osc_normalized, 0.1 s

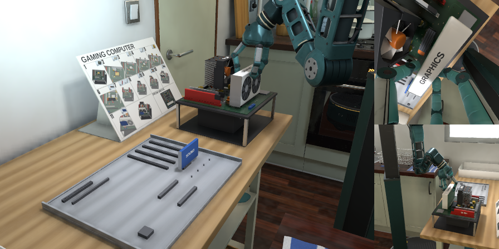R 219 -268 206, 11 7 -99, -84 53 -6, 28, tips 0 -47 152, 8 5 152, -9 5 145. Base. Camera 434 757 488, -1 -91 -41, -100 1 0

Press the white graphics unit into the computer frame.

[0.010, 0.001, -0.001, 0.000, 0.000, 0.000, 0.05, 0.000, 0.010, 0.000, 0.049, 0.028, -0.009, -0.048, 0.031, 0.004, 0.000, 0.000, 0.000]
